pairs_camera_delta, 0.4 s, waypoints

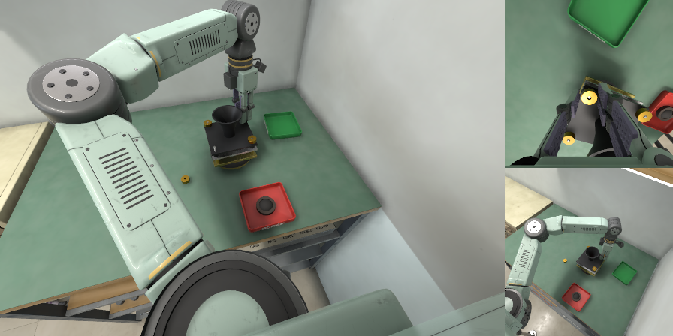R -35 -174 647, -3 65 76, 64 59 -48, 31. Base. Head -15 52. Camera 520, 0 -62 -79

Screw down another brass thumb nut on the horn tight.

position x=+0 y=+0 z=+0 rotation rx=+1.0 ry=-32.8 rz=-38.8 | base forward=+0 left=+0 turn_left=+0.0
